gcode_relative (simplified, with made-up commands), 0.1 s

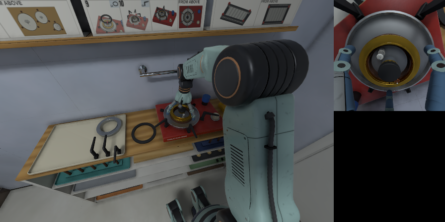R 480 -97 89, -1 0 -100, 94 35 -1, 142, tips 0 -87 144, 77 44 143, -76 44 143. Base. Head -23 45. Camera 58 179 584, 65 -27 -71, -39 -92 0

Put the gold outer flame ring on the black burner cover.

G91 G1 X0.5 Y0.2 Z-1.8 A0.0 B0.0 C0.0 S142.0
M100 (index) -0.5 -1.2 0.3
M100 (middle) 0.9 -0.5 0.6
